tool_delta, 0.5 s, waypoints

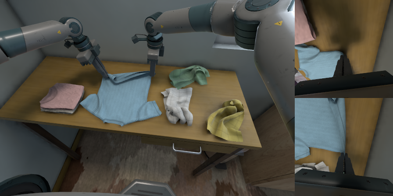R 27 532 564, -3 100 0, 12 1 99, 3. L -218 529 550, 32 95 -5, 12 1 99, 3. Base. Head 7 53. Camera 1413, 0 80 60, 100 0 0

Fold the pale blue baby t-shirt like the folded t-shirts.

R500516515500497500503 L504515511499502500497 B500500500 E500500
